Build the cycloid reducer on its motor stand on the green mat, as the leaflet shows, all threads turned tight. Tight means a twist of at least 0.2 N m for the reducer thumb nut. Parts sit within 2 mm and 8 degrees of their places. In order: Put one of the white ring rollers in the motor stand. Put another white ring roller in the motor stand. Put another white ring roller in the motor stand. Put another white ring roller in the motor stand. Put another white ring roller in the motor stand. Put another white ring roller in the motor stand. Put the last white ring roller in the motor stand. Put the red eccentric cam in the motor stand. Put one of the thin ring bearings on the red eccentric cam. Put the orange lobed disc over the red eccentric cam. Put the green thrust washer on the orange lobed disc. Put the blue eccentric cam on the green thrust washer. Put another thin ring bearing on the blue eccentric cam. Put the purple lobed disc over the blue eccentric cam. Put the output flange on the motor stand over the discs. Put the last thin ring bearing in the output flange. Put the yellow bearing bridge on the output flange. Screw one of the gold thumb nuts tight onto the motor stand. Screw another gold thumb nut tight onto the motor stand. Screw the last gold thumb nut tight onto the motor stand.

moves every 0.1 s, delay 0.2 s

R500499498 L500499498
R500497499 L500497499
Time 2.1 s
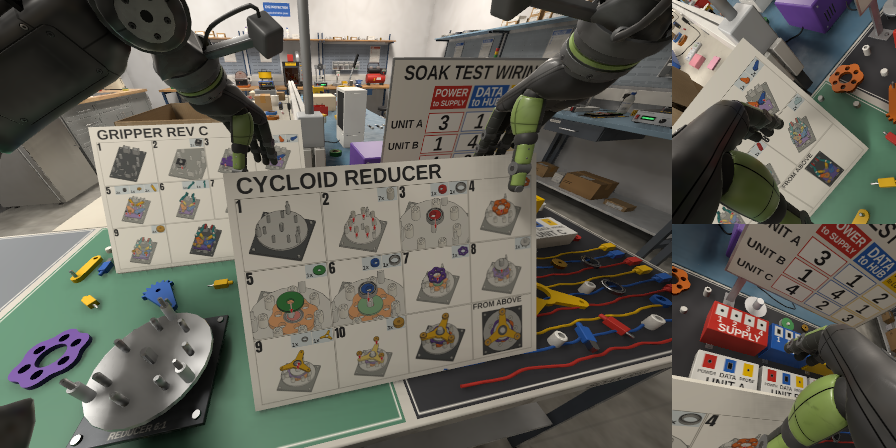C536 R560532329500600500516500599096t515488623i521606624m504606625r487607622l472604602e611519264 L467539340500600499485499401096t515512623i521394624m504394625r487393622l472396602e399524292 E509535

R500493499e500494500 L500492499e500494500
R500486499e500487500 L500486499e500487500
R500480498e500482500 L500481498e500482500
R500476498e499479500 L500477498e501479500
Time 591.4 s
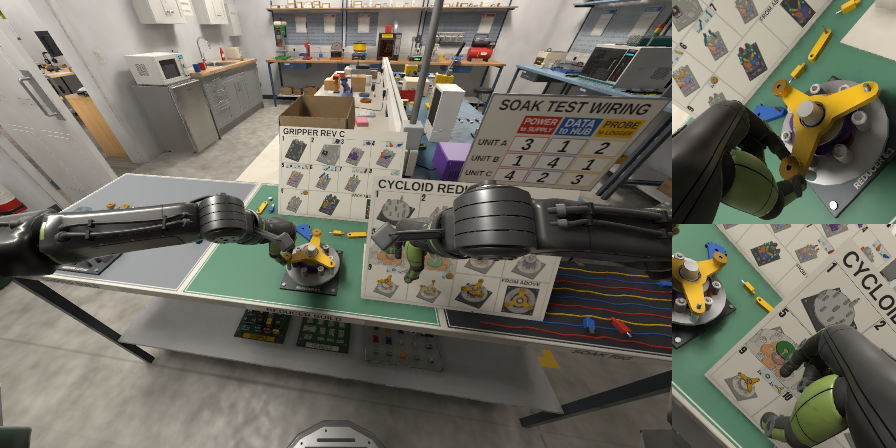C542 R533588317500600500489500599025t515519624i515575625m507544574r490540566l479539559e613550288 L469609340499600500457500410009t519470623i515437625m507456563r490459557l479459551e389552287 E500541

hold
hold
hold
L500499499500502500500t496464483
L500499499500507500500
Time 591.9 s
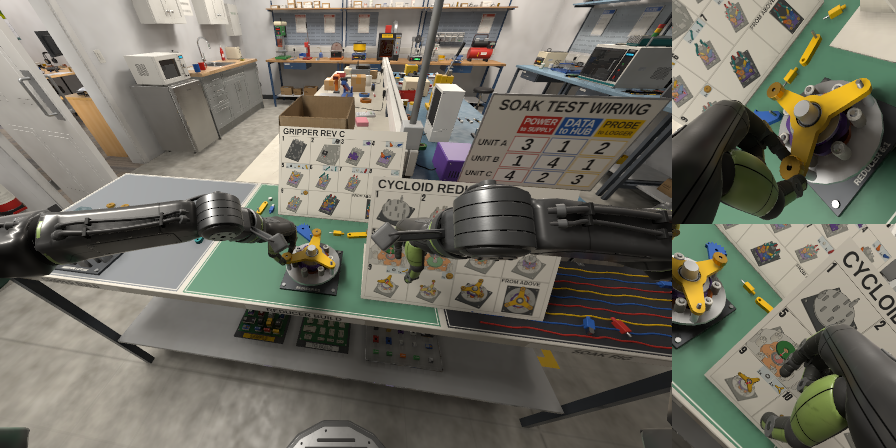C542 R533588317500600500489500599025t515519624i515575625m507544574r490540566l479539559e613550288 L469609340499600500451500413009t520470623i515437625m507455563r490457556l478458551e389552286 E500541

L501499499500510500500
L500499499500508500500
Lt494464483i507536480
hold
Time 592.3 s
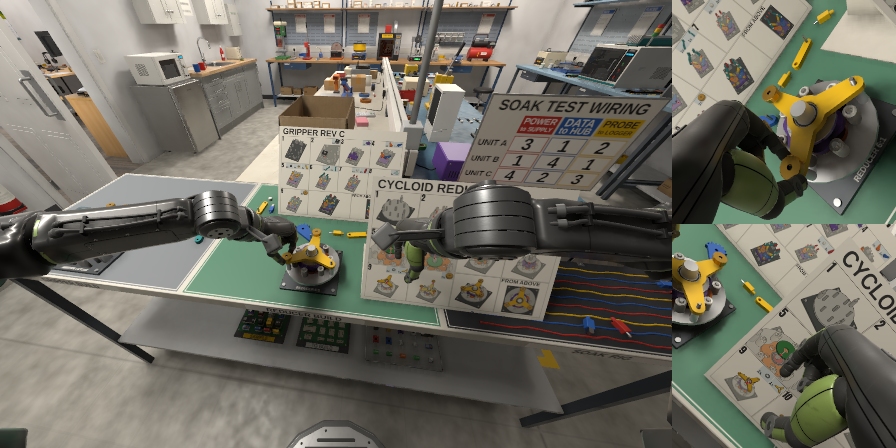C542 R533588317500600500489500599025t515519624i515575625m507544574r490540566l479539559e613550288 L469609340499600500444500417009t521470623i515437625m507455563r490457556l478458551e388552286 E500541

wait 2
Lt492465483i507537480
L500499499500502500500
L500499499500507500500
L500499499500511500500
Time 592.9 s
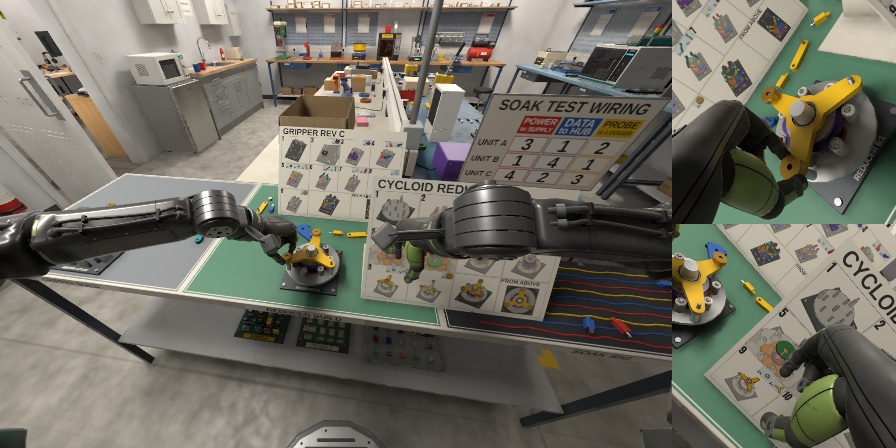C542 R533588317500600500489500599025t515519624i515575625m507544574r490540566l479539559e613550288 L469609340499600500443500418009t521470623i515437625m507455563r490457556l478458551e388552285 E500541

L500499499500508500500
Lt491465483
hold
hold
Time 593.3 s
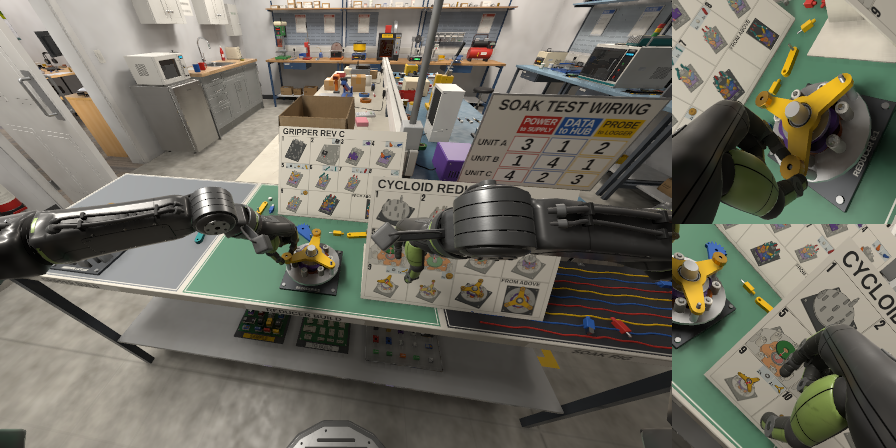C542 R533588317500600500489500599025t515519624i515575625m507544574r490540566l479539559e613550288 L469609340500600500435500424009t521470623i515437625m507455563r490457556l478458551e387552285 E500541

L500499499500507500500
L500499499500512500500t490465483i507538479
L500499499500509500500
hold
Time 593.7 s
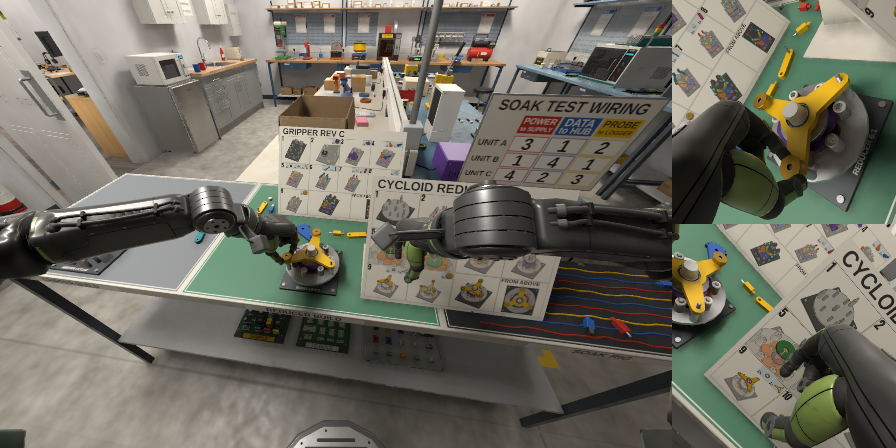C542 R533588317500600500489500599025t515519624i515575625m507544574r490540566l479539559e613550288 L469609340500600500430500428009t521470623i515436625m507455563r490457556l478458551e387552285 E500541

L501500492t511485493i506533481
Lt510492498i506530483
hold
L498499490499501500500t509490496i506531482
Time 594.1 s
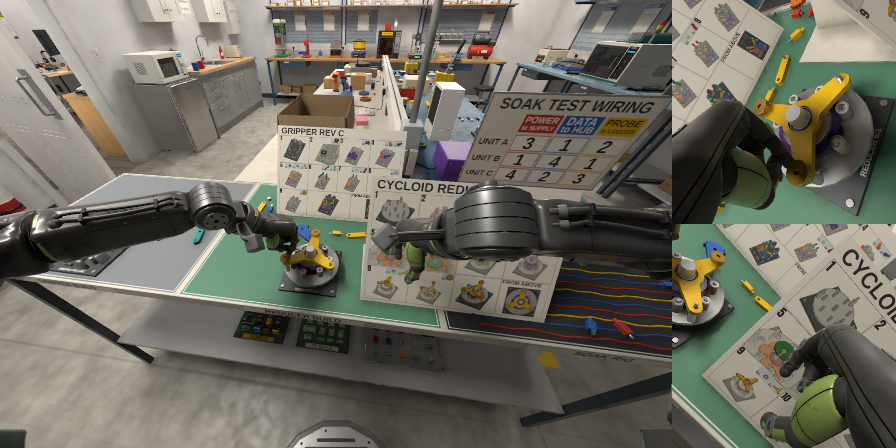C542 R533588316500600500489500599025t515519624i515575625m507544574r490540566l479539559e612550286 L469609341500600501427500432000t509443612i517446622m507455563r490457556l478458551e386552283 E500541

Lt509489494i507533480
hold
hold
Lt508495498i506527486m500500498r500499498l500499499
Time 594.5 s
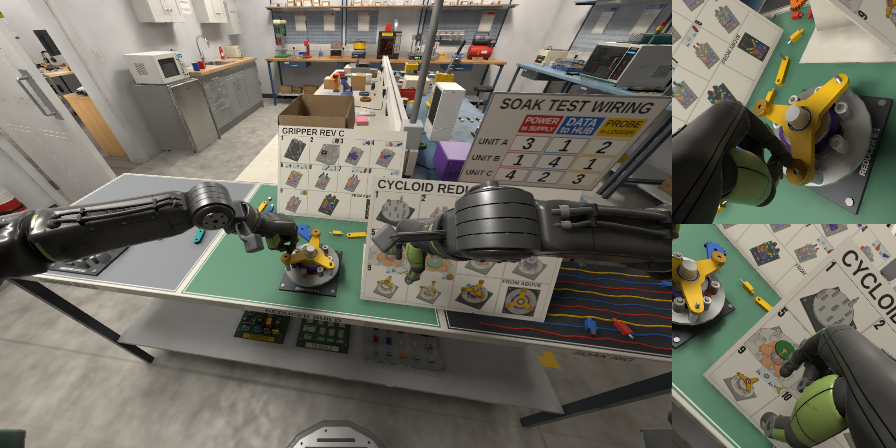C542 R533588316500600500489500599025t515519624i515575625m507544574r490540566l479539559e612550286 L469609341500600501426501432000t509443614i517444624m507454563r490457556l478458551e387552283 E500541

Lt507502501i504520491m500499498l500499498
Lt506510504i503512496
Lt506517507i502505500m500499498r499499498l500499498
Lt505520507i501500501m500501499r499499500l500499500
Lt504508504i502513496m500502503r500501503l501501503
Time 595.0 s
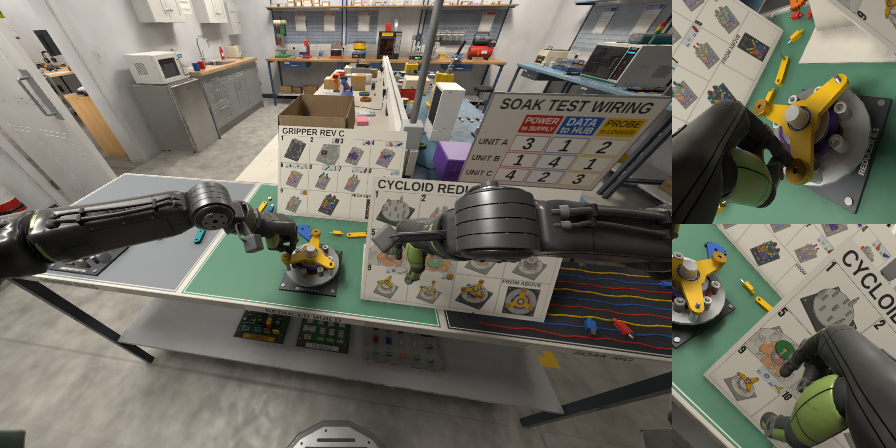C542 R533588316500600500489500599025t515519624i515575625m507544574r490540566l479539559e612550287 L469609341500600501426501432000t509445614i516442625m507453561r490456554l478457549e386552284 E500541

L501503495t506494498i505529486m500503504l501502504e503498503
L501504500t508483491i508539476
L502503503m500500501l500500501
L501501503t506482490i508535478m500499499r500500499l500500499
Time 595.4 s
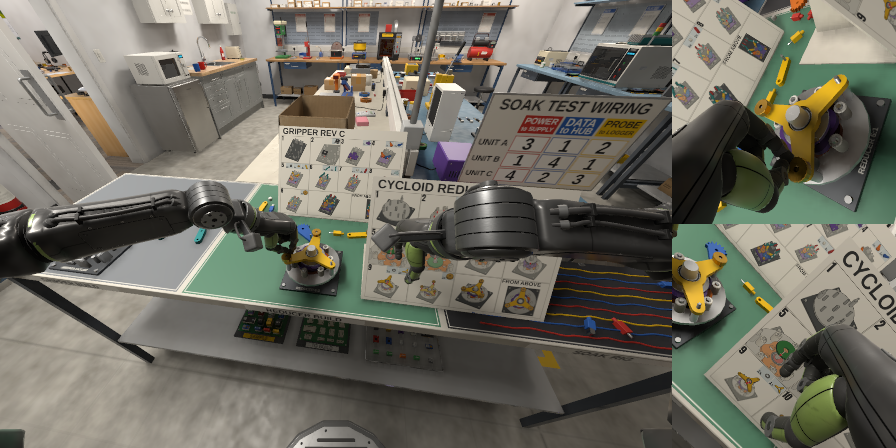C542 R533588317500600500489500599025t515519624i515575625m507544574r490540566l479539559e613550287 L469608341500600502426501432000t512450616i516441626m507455563r490457556l478458551e387551284 E500541

L499493502t506481490
L498482499t503515508i499495502m500500502r500501501l501501501
L495477489500499500500t504510508m499502511r500503510l501502508
L490478476r500502510
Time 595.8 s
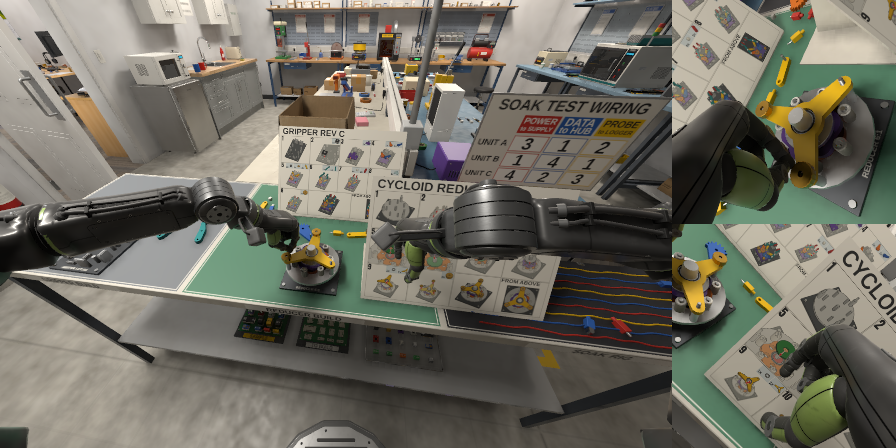C542 R533587317500600500489500599025t515519624i515575625m507544574r490540566l479539559e612550288 L469607343500600500426500433000t511450617i517447624m507455563r490457556l478459551e388551286 E500541

L486482470500498500500t502502503
L484487468t501492497i502511496m500499502r500500501
L490493479t500497500i501506500r500500501l500500501
L497498492
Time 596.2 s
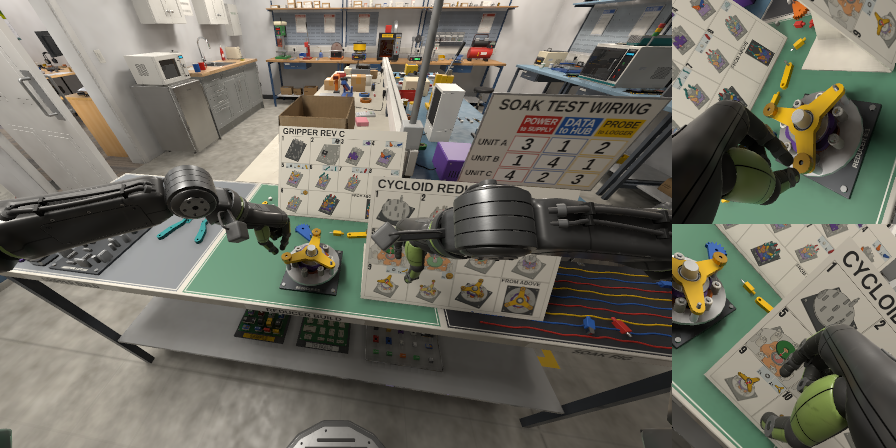C542 R533587317500600500489500599025t515519624i515575625m507544574r490540566l479539559e613550288 L466598335500600500427500431000t515460625i516441626m506457574r490460566l479461559e383548280 E500541

Li500503501
L501499500500500500500t501494498i501506498r500500499
Lt502478491i504522490m500500498r500500497l500500498 B500498500
Lt503475489i505524488m500500497l501500497 B499494502
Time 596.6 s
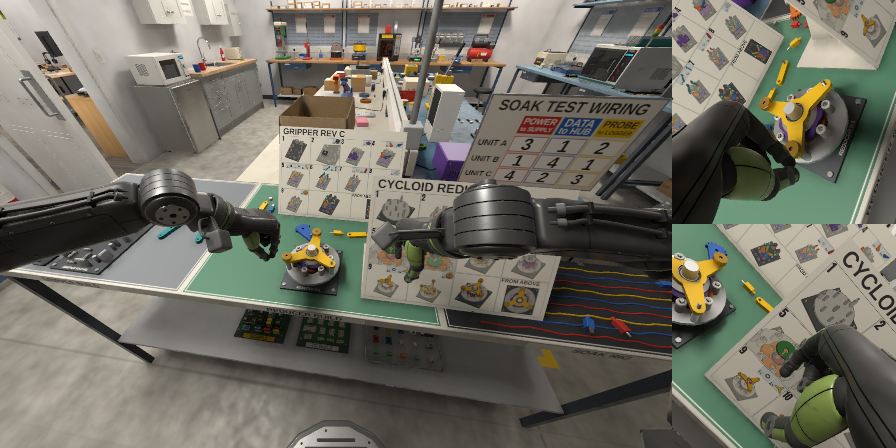C542 R533587318500600500489500599025t515519624i515575625m507544574r490540566l479539559e613550288 L463597330500600500428500431000t515458625i516446626m506456574r490460567l479461560e380548275 E500541

Lt502484494i503515494m500500497r500500497 B497489503
Lt501494497i501505498m500500497r500500497l501499497 B495483505
Lt501497498i500502499m500500497r500500497 B494477506
Lm500500497r500500497l500500498 B493470508
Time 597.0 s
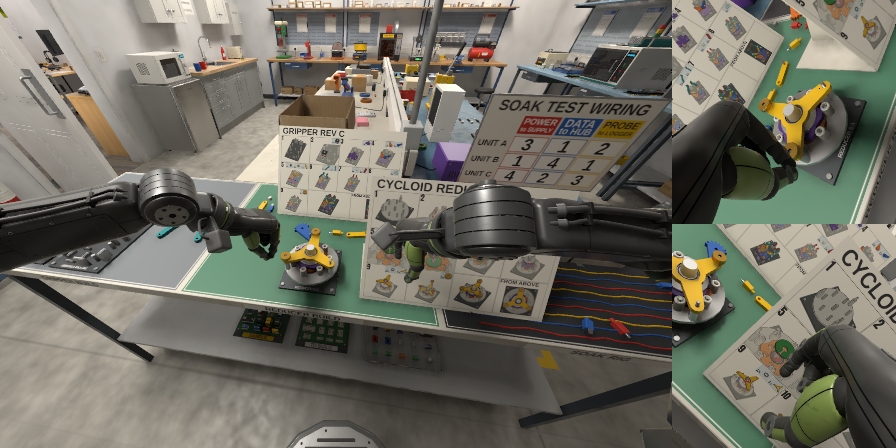C542 R534587317500600500489500599025t515519624i515575625m507544574r490540566l479539559e614550288 L463597330500600500428500431000t514457624i517448625m506456571r490460564l479461557e381548275 E500541

Li500503499m500500497r500499498l500500498 B492465509
Lm500500499l500500499 B491461511
B491457512
Lt501497499 B489452513
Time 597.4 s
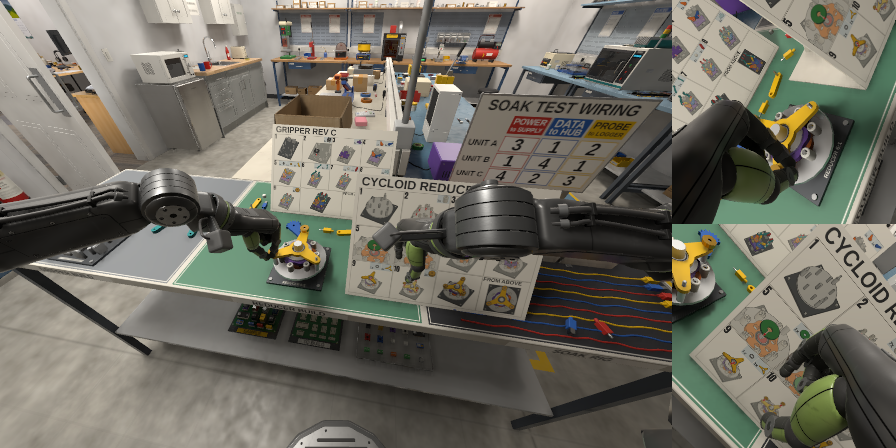C542 R534587317500600500489500599025t515519624i515575625m507544574r490540566l479539559e614550288 L464597330500600500428500431000t514458624i517447626m506456568r490460560l479460555e381548275 E500541

Ll500500501 B488448514
Lr499500501 B488445515
Lm500500501 B487441515
B486438516
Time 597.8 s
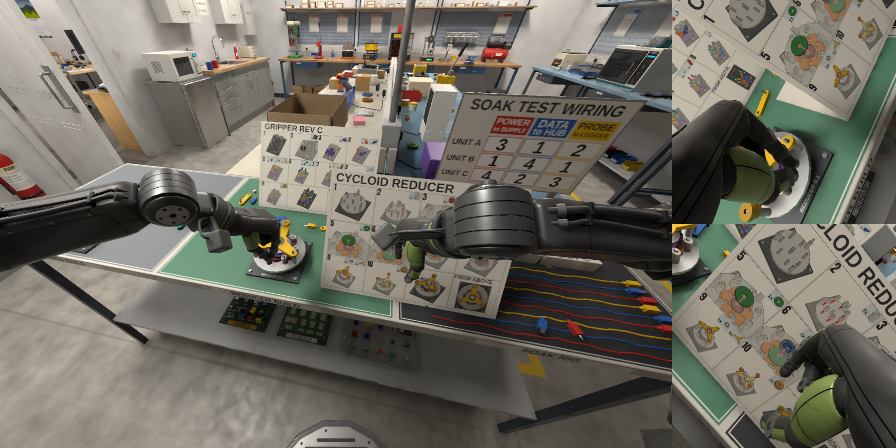C542 R534587317500600500489500599025t515519624i515575625m507544574r490540566l479539559e613550288 L463597330500600500428500431000t515458624i517446626m506456567r490459560l479460554e381548275 E500541

B485436518
B485434518
B485432518
B485431518
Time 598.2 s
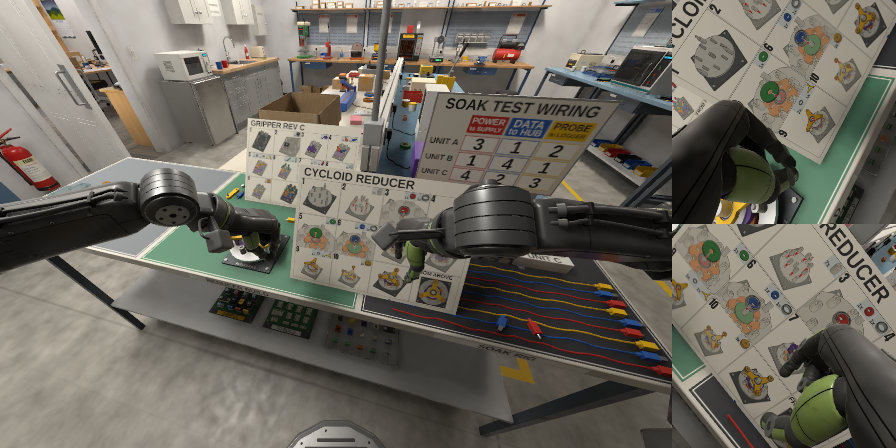C542 R533587318500600500489500599025t515519624i515575625m507544574r490540566l479539559e613550288 L463597330500600500428500431000t515458624i517446626m506456568r490459561l478460555e380548275 E500541

B485431519
B485432519
B485433518
B485434517
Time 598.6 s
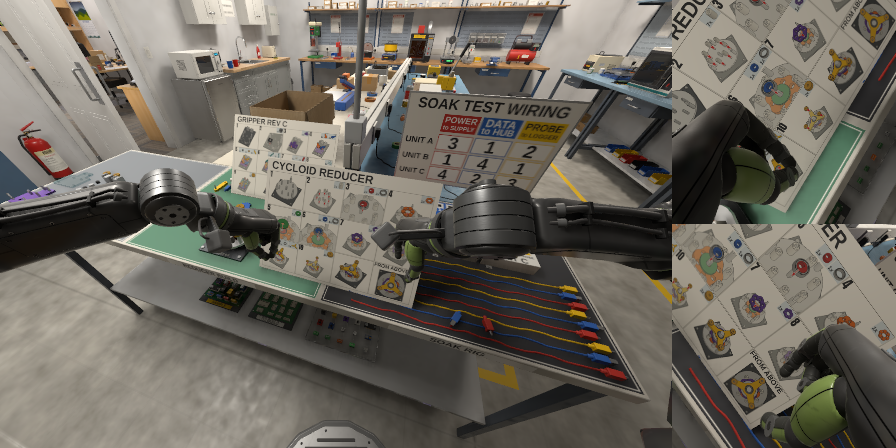C542 R533587318500600500489500599025t515519624i515575625m507544574r490540566l479539559e613550288 L463597330500600500428500431000t515458624i517446626m506456568r490459561l478460555e380548275 E500541

B486434518
B486436518
B486439516
B487443515
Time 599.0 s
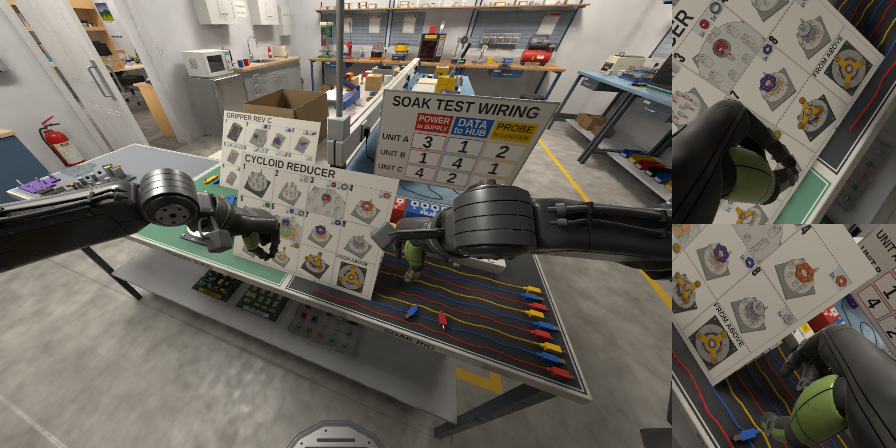C542 R533587318500600500489500599025t515519624i515575625m507544574r490540566l479539559e613550288 L463597330500600500428500431000t515458624i517446626m506456568r490459561l478460555e380548276 E500541

B488447515
B489450514
B489454512
B491459511
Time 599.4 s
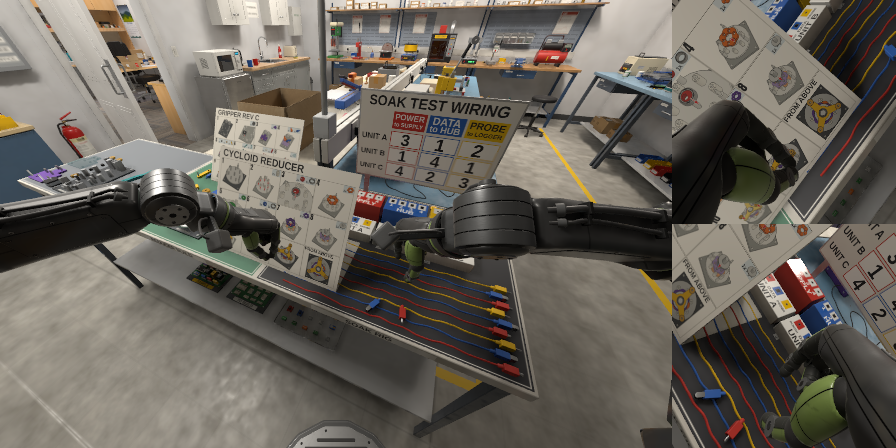C542 R533588318500600500489500599025t515519624i515575625m507544574r490540566l479539559e612550288 L463597330500600500428500431000t515458624i517446626m506456568r490459561l478460555e379548276 E500541

B492463510
B493469508
B494475506
B495480506
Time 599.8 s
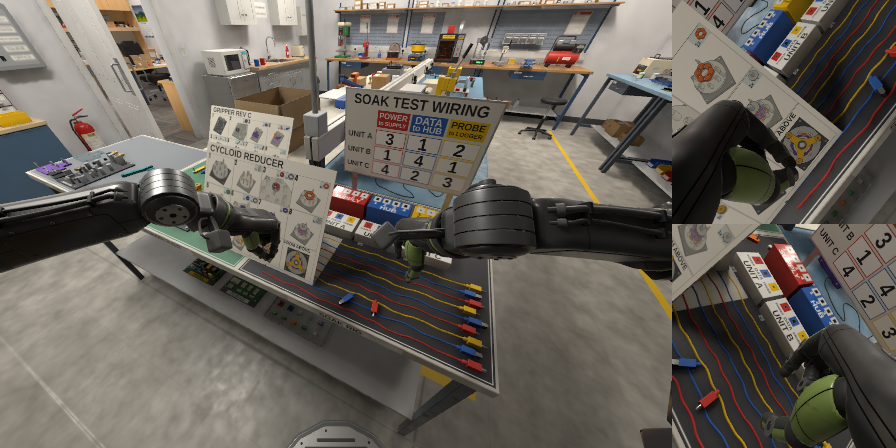C542 R533588318500600500489500599025t515519624i515575625m507544574r490540566l479539559e612550288 L463597330500600500428500431000t515458624i517446626m506456568r490459561l478460555e379548276 E500541

B496485504
B498491502
hold
hold
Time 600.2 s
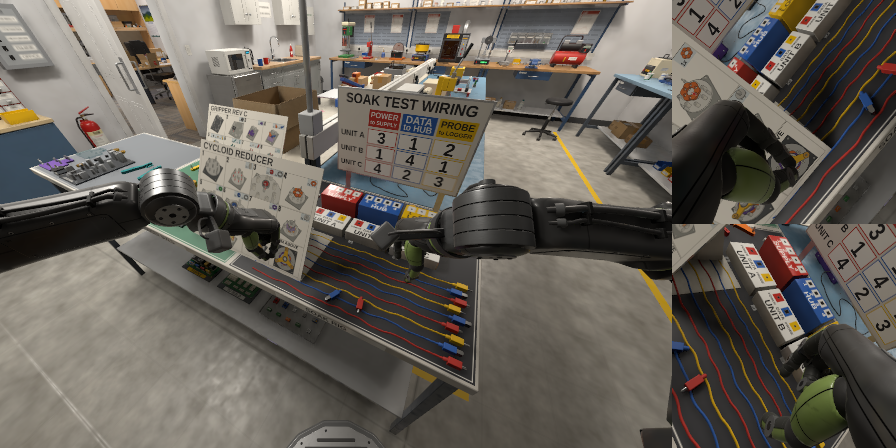C542 R533588318500600500489500599025t515519624i515575625m507544574r490540566l479539559e612550288 L463597330500600500428500431000t515458624i517446626m506456568r490459561l478460555e379548275 E500541

hold
hold
hold
Li500503499
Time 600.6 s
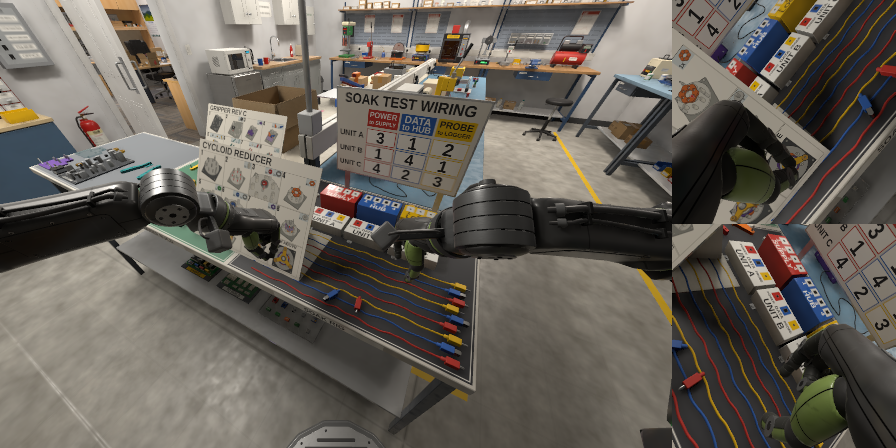C542 R533588318500600500489500599025t515519624i515575625m507544574r490540566l479539559e613550288 L463597330500600500428500431000t515458624i517446626m506456568r490459561l478460555e380548275 E500541

hold
hold
hold
Rt506503501i500505500m499500502 Li501502499
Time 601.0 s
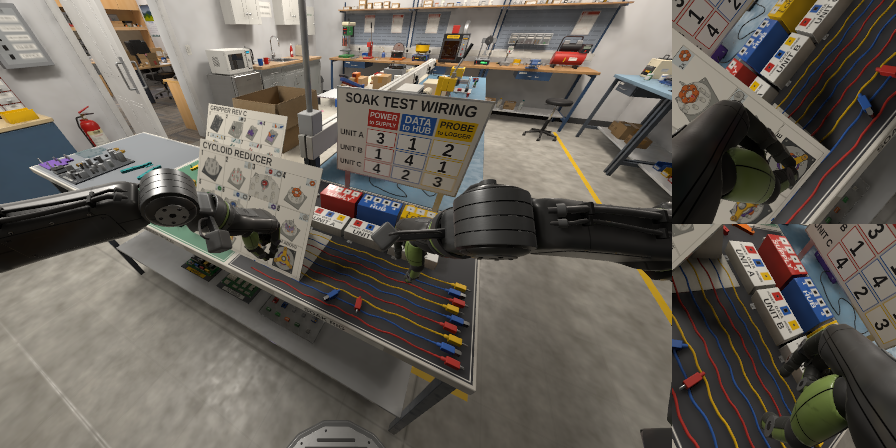C542 R533587318500600500489500599025t515519624i515575625m507544574r490540566l479539559e613550288 L463597330500600500428500431000t515458624i517446626m506456568r490459561l478460555e380548275 E500541

Rt531518498i501523499m499501518r500499508l500500502
Rt549539485i505545490m497533548r498512538l499500516 Lt500497498
Rt547557467i509554479m498586542r493557553l492525542
Rt519564455i509545474m499605509r493600525l480568535
Rt491553460i507526481m501580481r495589499l481582509
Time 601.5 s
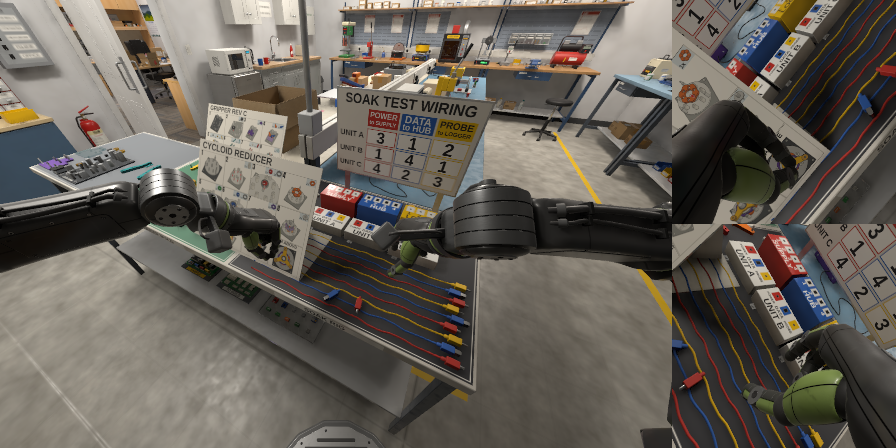C542 R533587318500600500489500599024t554542619i518607621m504555609r490541590l478538569e613550288 L463597330500600500428500431000t515458623i517446625m506456568r490459561l478460555e380548275 E500541

Rt484531477i504512489r499551481l486556489
Rt490512492m500509491r500514489l497524484
Rt496503499m500502497r499507493l501507493
Rt498500501m500501499l501505495
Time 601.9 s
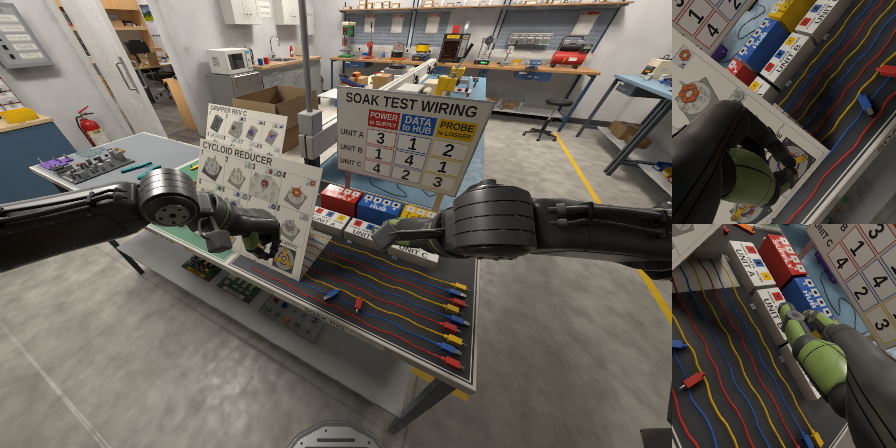C542 R533587318500600500489500599029t558603574i526642598m504652604r483639603l459617591e613550288 L463597330500600500428500431000t514458623i517446625m506456568r490459561l478460555e380548275 E500541

Rt501499501
Rt501500500 Li500503499
Rt500500499
hold
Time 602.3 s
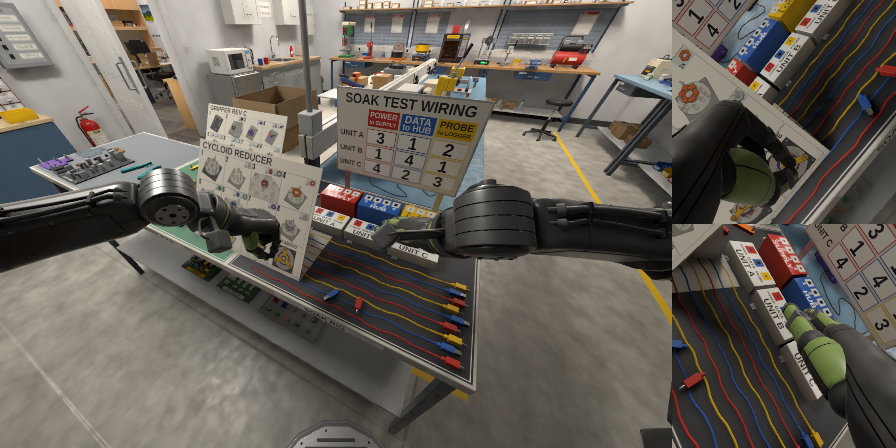C542 R533587318500600500489500599030t556603575i527643597m504653602r482644598l460623585e613550288 L463597330500600500428500431000t514458623i517446625m506456568r490459561l478460555e380548275 E500541

Rt497501500
Rt493503500
Rt498501500
hold
R501499499
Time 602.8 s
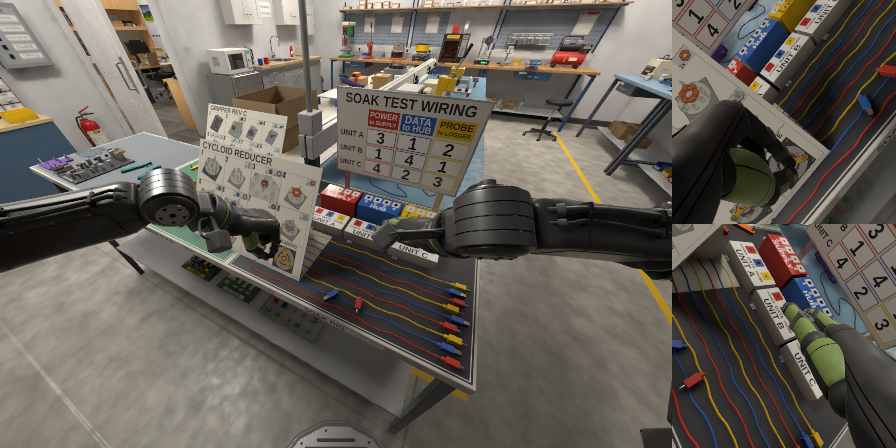C542 R533587318500600500489500599029t555604574i527643597m504653602r482644598l460623585e613550288 L463597330500600500428500431000t514458623i517446625m506456568r490459561l478460555e380548275 E500541

Rt502499500
hold
hold
Ri498493508m500492508r502493507
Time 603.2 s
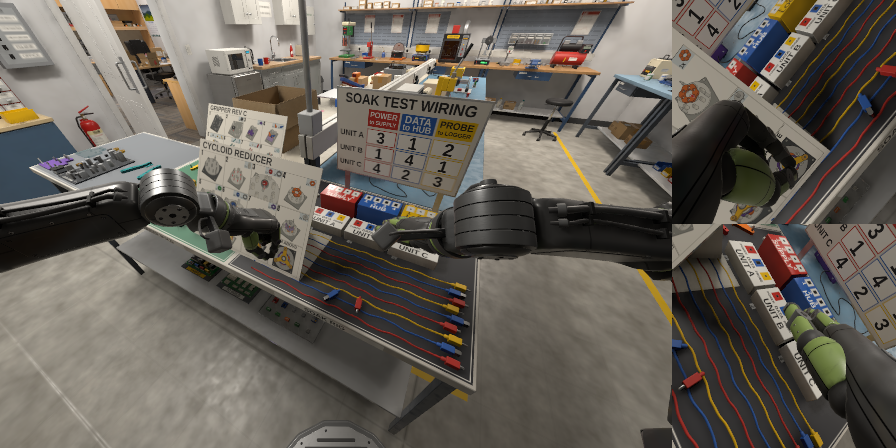C542 R534587318500600500489500599029t555604574i527643597m504653602r482644598l460623585e613550288 L463597330500600500428500431000t514458623i517446625m506456568r490459561l478460555e380548275 E500541

Ri497495506m500487512r503486512
Ri497495506m500488511r504486512
Ri498486511m500490507r502485511 Lt501496500
Ri499486511m500493504r501484509
Ri499485511m500494503r500484509
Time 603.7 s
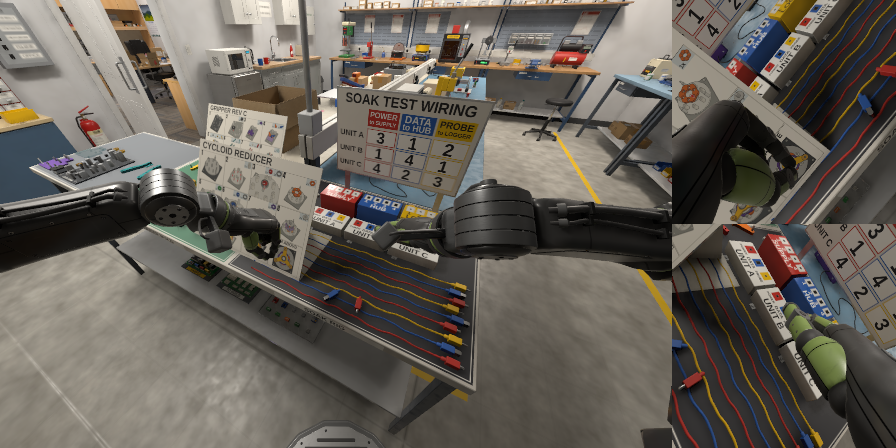C542 R534587318500600500489500599021t556604574i524638603m504642613r485632609l460623585e613550288 L463597330500600500428500431000t514458623i517446625m506456568r490459561l478460555e380548275 E500541

Ri499484509m500496502r501483507
Ri499484508r501483506
Ri499483507r501484504
Ri499483505r501487502
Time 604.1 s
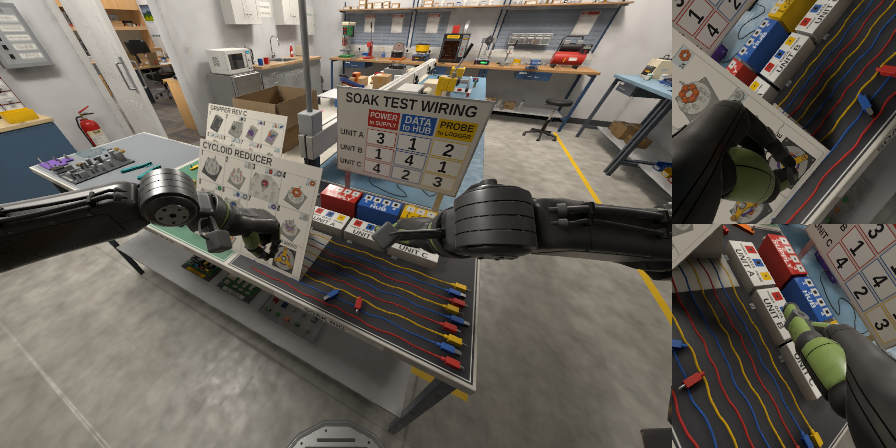C542 R534587318500600500489500599009t556604574i523621616m504634617r486614619l460623585e613550288 L463597330500600500428500431000t514458624i517446625m506456568r490459561l478460555e380548275 E500541

Ri499483504r500491500
Ri499485503r500493500
R501500500i499488501r500494499
R505502509500503500500i500493500r500494499 Lt501497498
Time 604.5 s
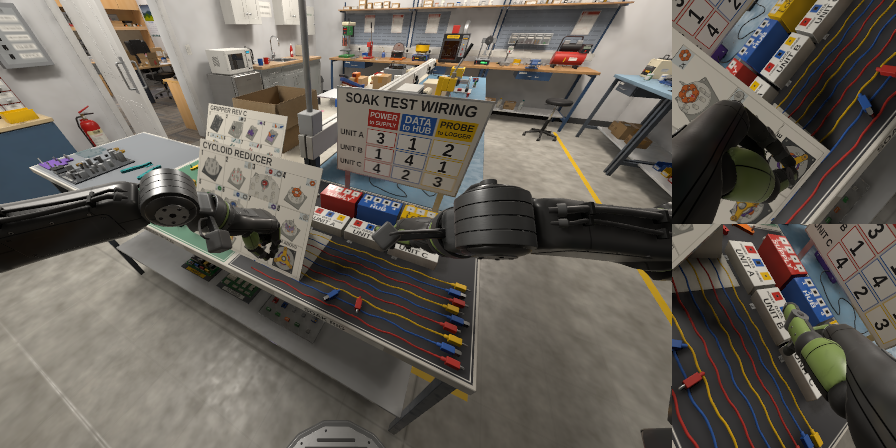C542 R534587318500600500489500599000t556604574i522598624m504633618r487595623l460623585e613550288 L463597330500600500428500431000t514458624i517446625m506456568r490459561l478460555e380548275 E500541

R509505520500506501500
R513507531500508502500r500498499
R516509539500510502500
R517510541500511502500
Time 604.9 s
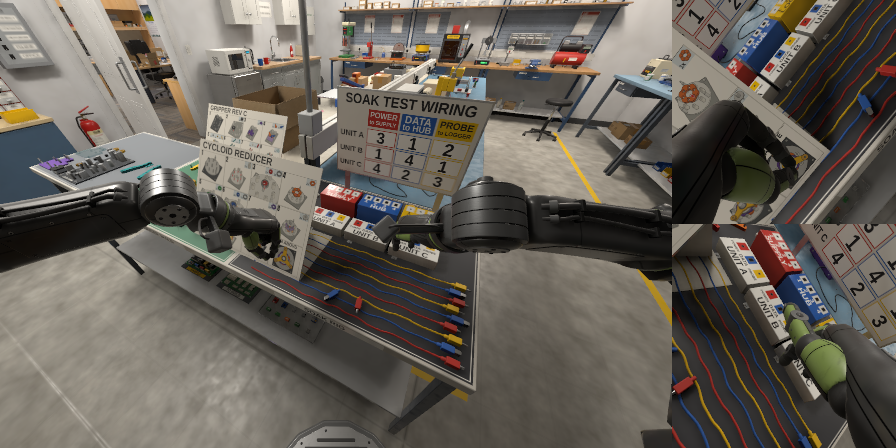C542 R535589322499600500493500600000t556604574i521587625m504633618r487588622l460623585e613552287 L463597330500600500428500431000t515458623i517446625m506456568r490459561l478460555e380548275 E500541

R518511542501511502500
R518510542501511502500e497506504
R517510542501511502500e494504506
R517510543502511502500e492504508
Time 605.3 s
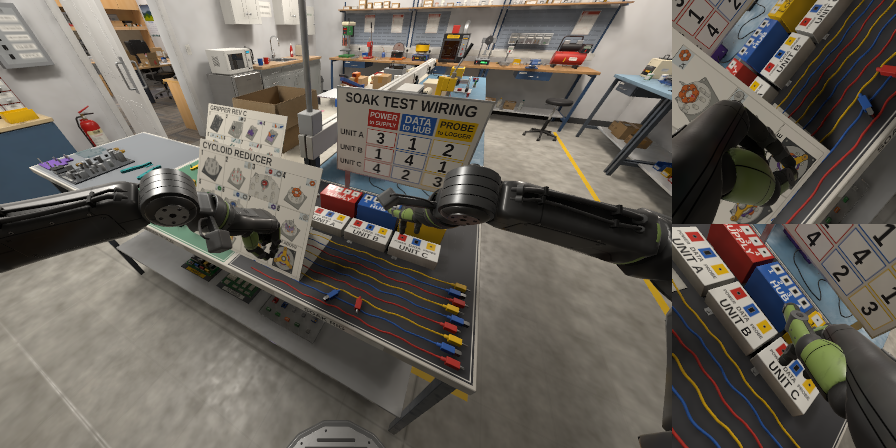C542 R543593340496600500509501600000t556604574i521587625m504633618r487587621l460623585e614556287 L463597330500600500428500431000t515458623i517446625m506456568r490459561l478460555e380548275 E500541

R517511542502512502500
R517510543501512502500
R516510542502511502500
R515509538502510502500
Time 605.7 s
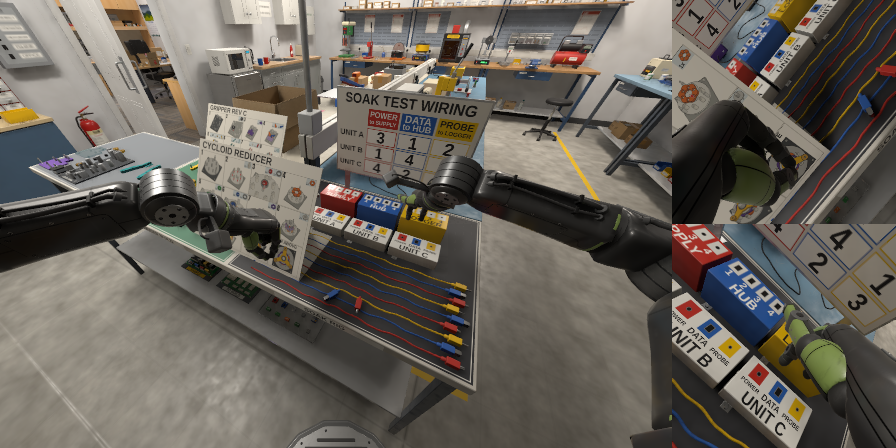C542 R550598360493600501526501597000t556604574i521587625m504633618r487588621l460623585e610558290 L463597330500600500428500431000t515458623i517446625m506456568r490459561l478460555e380548275 E500541

R514508534502509502500
R510505526502507502500
R506502517501505501500
R503500508501503500500
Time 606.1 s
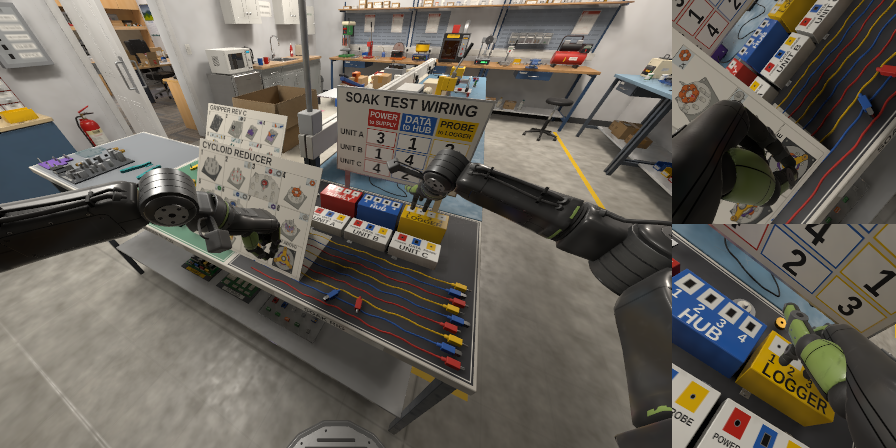C542 R557603377490599504541501591000t556604574i521587625m504633618r487588621l460623585e604561295 L463597330500600500428500431000t515458623i517446625m506456568r490459561l478460555e380548275 E500541

hold
R500499499
R500499499
R499499501501500500500e498496502
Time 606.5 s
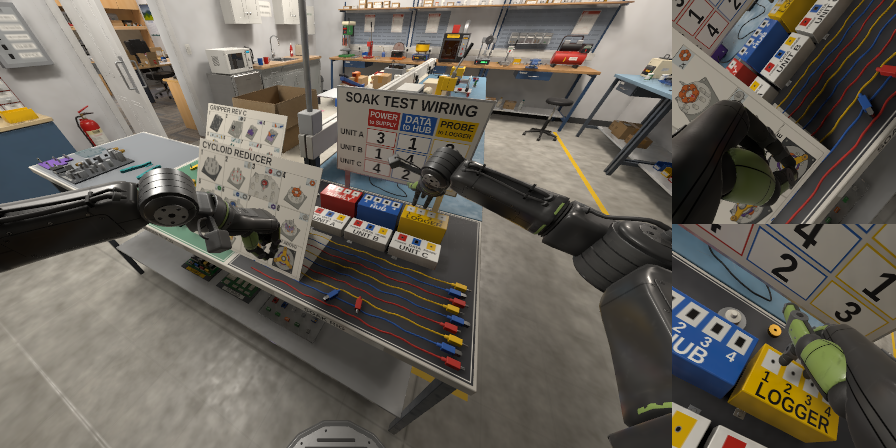C542 R559604382490599505545500589000t556604574i521587625m504633618r487588621l460623585e602561297 L463597330500600500428500431000t515458623i517446625m506456568r490459561l478460555e380548275 E500541

R496500511504500498500
R493501520507500496500
R492506521507500496500
R495512517506500497500
